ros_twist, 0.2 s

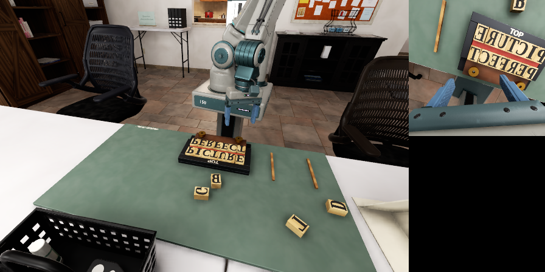R 348 157 144, 0 0 -100, 55 -84 0, 86. Base. Camera 927 263 476, -75 -32 -57, -40 92 1

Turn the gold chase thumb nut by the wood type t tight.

twist: {linear: {x: 0.067, y: -0.014, z: 0.117}, angular: {x: -0.04, y: 0.01, z: 1.75}}
gripper: {position: 0.110}
cmd_vel: {linear: {x: 0.000, y: 0.000}, angular: {z: 0.00}}
